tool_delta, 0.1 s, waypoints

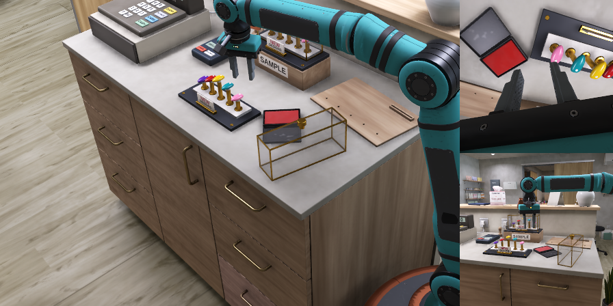R -57 943 1503, 2 100 5, -92 0 38, 38. Base. Camera 1971, -6 63 77, 99 10 0

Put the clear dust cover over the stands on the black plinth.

R547420497498503457500 B500500500
